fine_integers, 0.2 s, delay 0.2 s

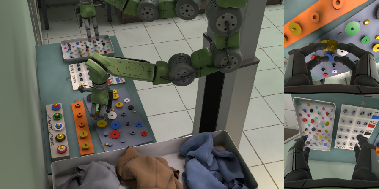R 395 -419 164, 0 0 -100, 0 100 0, 126, tips 18 -74 147, 18 74 147, -18 74 147, -18 -74 147. L 487 44 50, 0 0 -100, -59 -81 0, 25, tips 18 21 131, 18 -19 130, -18 -14 129, -18 14 129. Base. Camera 803 1208 1174, -30 -70 -65, -92 38 0
39540,-41853,16357,0,-31403,-8,12610,1842,-7385,14667,1842,7367,14673,-1842,7366,14673,-1842,-7367,14672,48685,4399,5040,29844,-9709,-47,2462,1843,2116,13075,1842,-1946,12999,-1842,-1372,12867,-1842,1401,12859,0,0,0

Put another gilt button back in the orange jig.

39485,-41837,16389,-2,-31408,-20,12610,1842,-7381,14669,1842,7362,14674,-1842,7362,14674,-1842,-7362,14674,53394,4244,4510,30213,-8480,46,974,1843,1785,12904,1842,-1496,12814,-1842,-1329,12878,-1842,1359,12869,3,3,1
